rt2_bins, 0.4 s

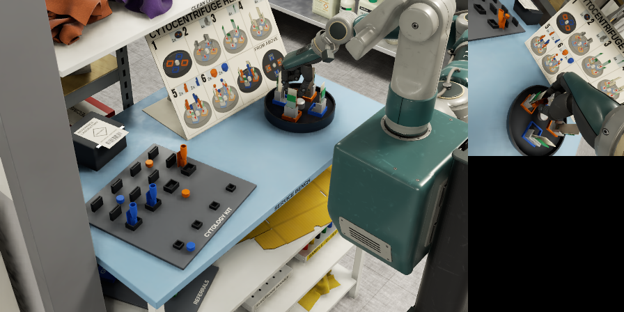R 548 -363 98, 0 2 -100, 88 47 1, 4, tips 15 33 124, 16 58 126, 6 45 63, -10 43 56, -22 42 51. Base. Camera -343 834 1113, 52 -56 -64, -74 -68 0

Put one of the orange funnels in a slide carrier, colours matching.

0 128 127 120 128 128 128 255 128 128 128 128 128 128 128 128 128 128 128 128 128 128 128 128 128 128
